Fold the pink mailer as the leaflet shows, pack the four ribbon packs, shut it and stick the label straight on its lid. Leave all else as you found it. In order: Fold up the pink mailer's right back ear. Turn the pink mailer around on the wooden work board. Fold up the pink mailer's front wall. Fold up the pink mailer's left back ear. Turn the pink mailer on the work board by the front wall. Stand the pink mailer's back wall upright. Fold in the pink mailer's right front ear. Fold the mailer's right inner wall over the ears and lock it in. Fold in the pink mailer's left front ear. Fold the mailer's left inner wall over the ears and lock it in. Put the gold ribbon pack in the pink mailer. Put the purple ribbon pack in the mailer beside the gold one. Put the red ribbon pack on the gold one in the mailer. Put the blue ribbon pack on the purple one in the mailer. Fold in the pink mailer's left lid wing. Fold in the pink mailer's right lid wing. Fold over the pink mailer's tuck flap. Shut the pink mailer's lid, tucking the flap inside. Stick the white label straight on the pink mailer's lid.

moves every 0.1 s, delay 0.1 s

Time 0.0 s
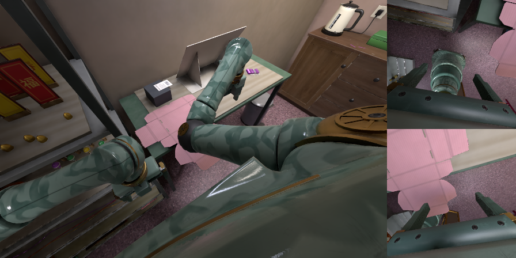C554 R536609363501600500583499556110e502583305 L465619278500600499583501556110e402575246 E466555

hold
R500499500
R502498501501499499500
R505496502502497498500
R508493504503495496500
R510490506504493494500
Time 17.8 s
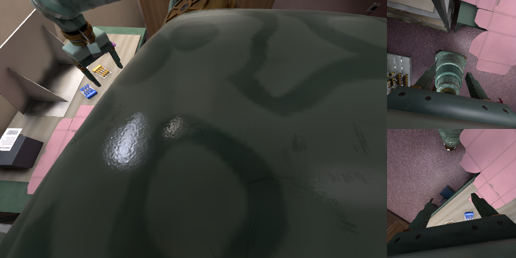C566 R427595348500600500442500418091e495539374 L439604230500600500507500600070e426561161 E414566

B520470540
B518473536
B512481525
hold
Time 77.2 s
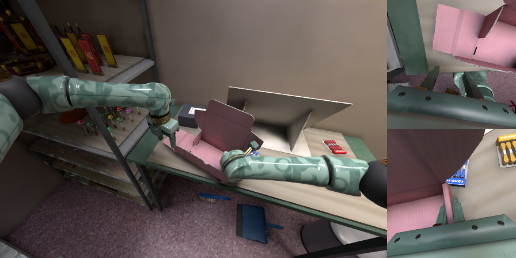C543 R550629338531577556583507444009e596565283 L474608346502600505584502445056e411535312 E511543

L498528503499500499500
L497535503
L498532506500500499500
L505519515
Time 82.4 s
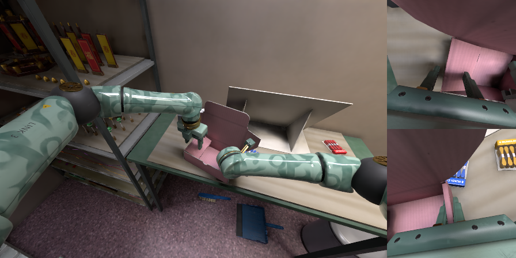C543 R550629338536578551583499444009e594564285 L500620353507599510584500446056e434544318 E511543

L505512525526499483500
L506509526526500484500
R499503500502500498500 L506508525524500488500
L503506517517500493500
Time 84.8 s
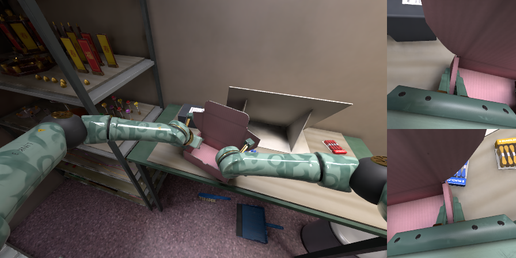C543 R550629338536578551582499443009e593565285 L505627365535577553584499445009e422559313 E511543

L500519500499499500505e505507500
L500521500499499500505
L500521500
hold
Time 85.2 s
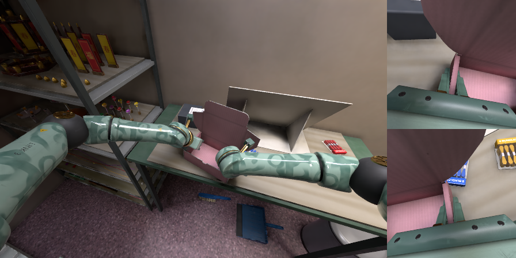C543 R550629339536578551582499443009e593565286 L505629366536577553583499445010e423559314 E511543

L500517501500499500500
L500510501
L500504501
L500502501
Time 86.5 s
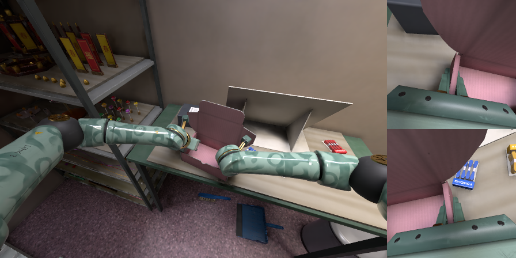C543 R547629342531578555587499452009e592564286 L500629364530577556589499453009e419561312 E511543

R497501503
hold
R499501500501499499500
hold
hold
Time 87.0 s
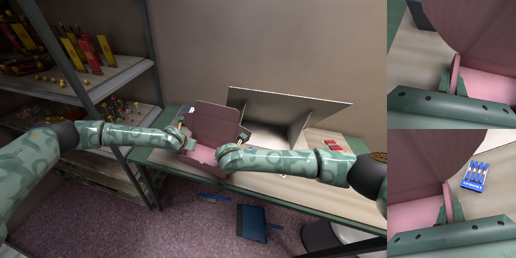C543 R545629345527577557591498459009e592563286 L495629364525577558592499461009e417561311 E511543

R499501500502499499523 L499502501500499500523
hold
hold
L499502501
hold
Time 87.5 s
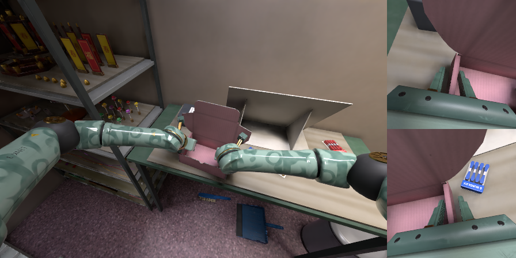C543 R545629345527577558592498460032e592563286 L495629364525577558592499462032e418562311 E511543

hold
R499500498499500500500 L499499500499500501500
R496489492495500502500 L496488494494501503500
R493476486489501504500 L494474487487502506500
R491466480479501508500 L491465480478501510500
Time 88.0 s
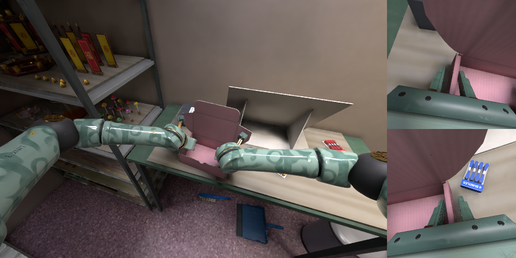C543 R544628344526578556592498460032e592562286 L495629363524579557593500462032e417559311 E511543

R490464475471501512500 L489463475470501513500
R496474476467501514500 L485475480466501515500
R505489479467500514500 L482490489467501515500
R506504487478500511500 L487505495477500509500
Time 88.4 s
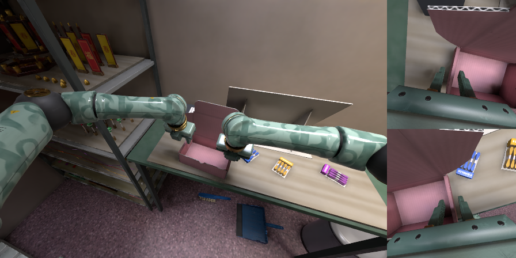C543 R541615335513597522591497459032e595552288 L489615355508598520592500461032e421544315 E511543

R502514495491500506500 L496514498490500503500
R500516498 L499516498497500501500
R500517498 L499515499
R500519498 L499516499
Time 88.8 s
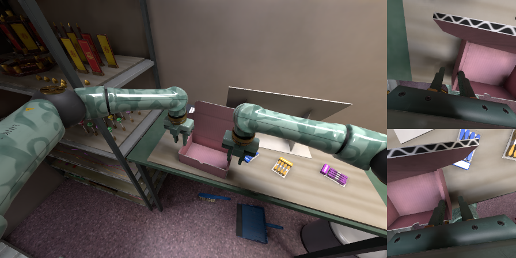C543 R543616333502600503591500459032e597554287 L487617355501600500592499461032e427545318 E511543

R500520498 L499517499
hold
R501518498 L499516499
R500505498 L498502499
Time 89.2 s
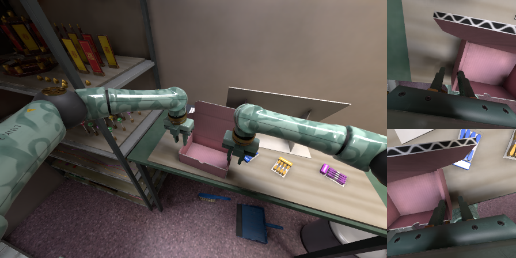C543 R543617333501600504591501459032e598554287 L487617355502600500592498461031e427546318 E511543

R500488498 L498486499
R500483498 L499480499
R499485497500500498500 L500483498
hold
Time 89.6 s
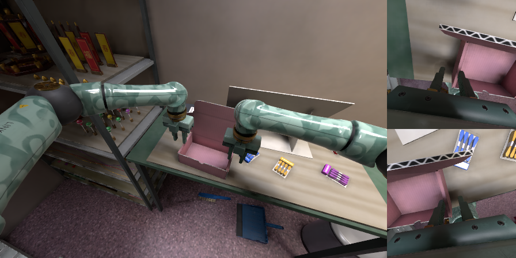C543 R543612331502600502591499459032e598550286 L486612353501600499592499461032e426542316 E511543

R500499500
hold
hold
hold
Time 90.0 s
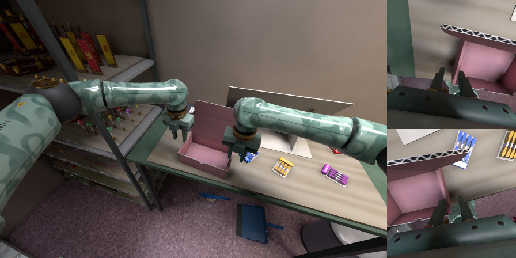C543 R543611331503600502591498459032e597549287 L486611353500600499592499461032e426541316 E511543

L500500500
hold
R500500498
hold
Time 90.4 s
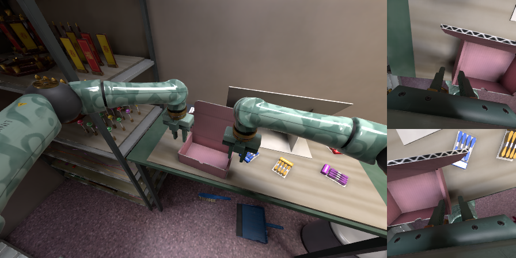C543 R543611331503600502591498459032e597549287 L486611353500600499592499461032e426541317 E511543

R500499499
hold
hold
R500500499 L501500499
R501500497 L502500498500501500500 B501499502
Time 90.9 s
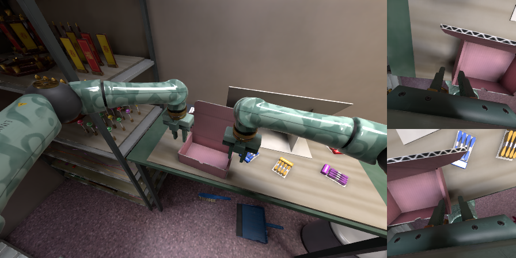C543 R543611331503600502591498459032e598549287 L486611353500600499592499461032e426541317 E511543

R502500495500501500500 L503500496e501496500 B503498505
R503500492500502500500 L504500495500502500500 B506498507
R504500490500502500500 L505499494500502500500 B508497510
R505500488500503500500 L506500493500502500500 B509496513
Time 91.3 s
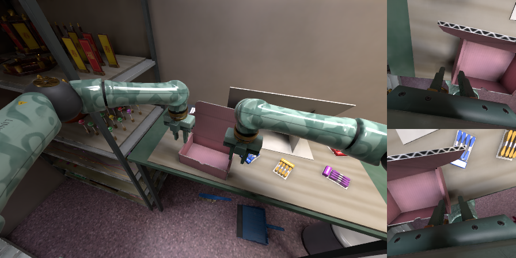C543 R543611330503600502591498458032e599549287 L487611352500600499592499460032e427540317 E511543

R505500485500503500500 L508500491500503500500 B511496515
R506500483500503500500 L509499489500504500500 B512496516
R506500483499503500500 L509500489500504500500 B513495518
R507500481499504500500 L509500488500503500500 B514494519
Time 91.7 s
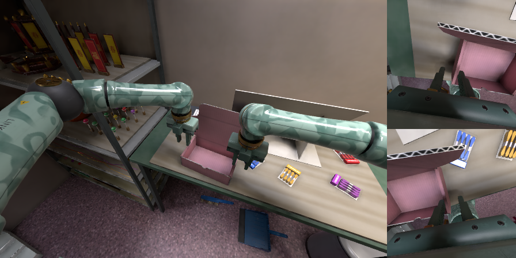C543 R546611323503600502589498454032e604548283 L490611349500600499589500455032e428540317 E511543

R507499479500504500500 L510499487500503500500 B515494520
R506500479500504500500 L511499487500504500500 B515494520
R505500480500504500500 L510500487500504500500 B515494520
R505500480499504500500 L509500487500504500500 B514494520
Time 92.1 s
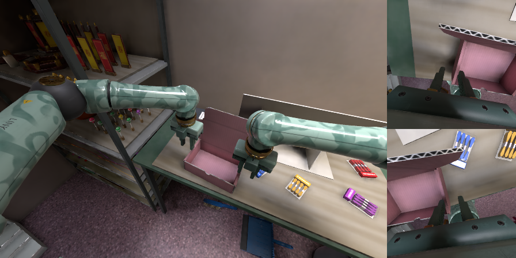C543 R548611315503600502586498449032e609547280 L495611343500600500587500451032e430540317 E511543

R506499480499504500500 L508500488500504500500 B514495520
R505499481500504500500 L507500488500504500500 B513495518
R503499484500503500500 L507500489500503500500 B512495516
R503500486499503500500 L507499490500503500500 B510496514
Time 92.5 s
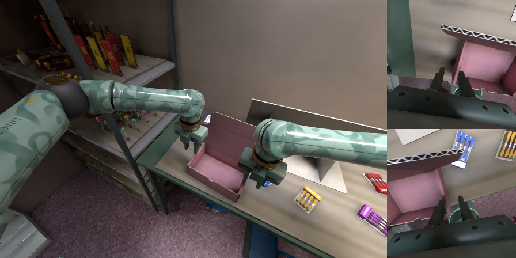C543 R551611306503600502583498444032e613546276 L498611338500600500584500446032e432540318 E511543

R503500487 L505499491 B509496513
R501500489500502500500 L503499493500502500500 B507497510
R501499492 L503500494 B505498507
R501499495 B503499504
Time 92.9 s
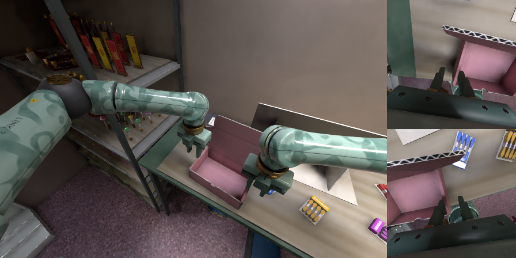C543 R552611301503600501581498441032e616546274 L501611335500600500582500443032e433539318 E511543

hold
L500499499
R499500499
hold
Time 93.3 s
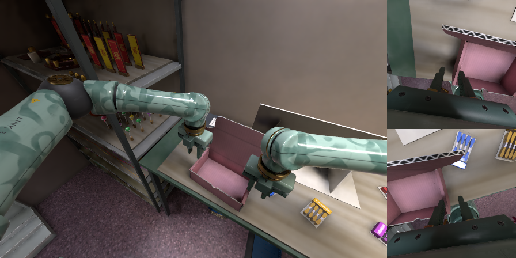C543 R552611300503600501581498441032e616545274 L501611334500600500582500442032e433539318 E511543

hold
hold
E492501
E468503
E435507
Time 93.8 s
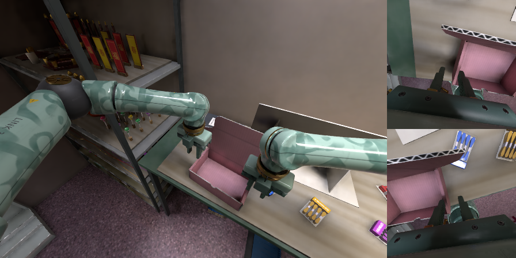C543 R550611301503600501582498442032e615546276 L500611334500600500583500444032e432539317 E510543

E405510
E388512
E390511
E411509
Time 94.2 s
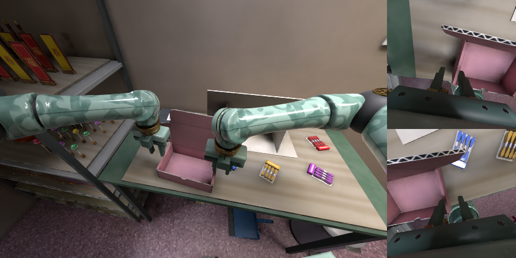C546 R520610314502600502597498477032e590545316 L461610326500600500598500479032e405538284 E488546

E445506
hold
hold
hold
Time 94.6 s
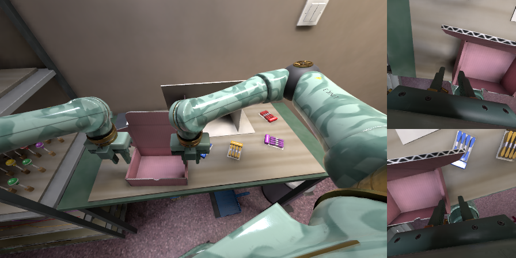C547 R499610317502600503600498502032e567544335 L439610314500600500600500504032e395538259 E473547

hold
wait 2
R518487499493504499534 L488496485504500498500
R536476499487509499500 L475493470508500495500
R546479505487510498500 L469491463510500494500
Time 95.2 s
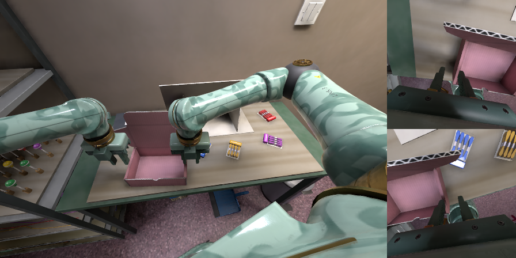C547 R502608316502600499600498500040e569543334 L437609311501600502600499504032e391538255 E473547

R550488513491510497500 L472492466509500495500
R552495522497510497500 L483495480505500497500
R552500527504510496500 L494498493
R550505532513510496500
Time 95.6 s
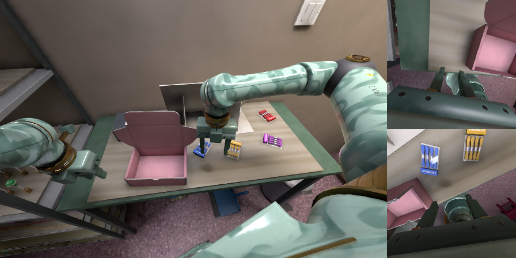C547 R522602322503599486599495486066e592539328 L426606298509599514600491503032e378539235 E473547

R547510535520510496500
R538521533525510497500
R528529528527509498500
R516522518519506498500
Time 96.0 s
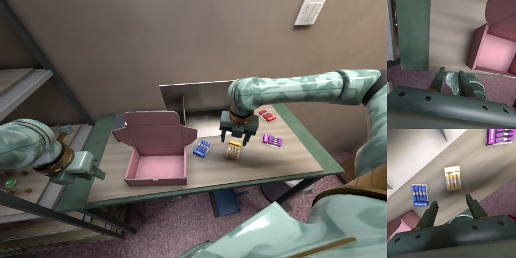C547 R541607336507599511595496470066e607540318 L426606298509599514600491503032e377539235 E473547

R507509507509503499500
hold
R501500500
hold
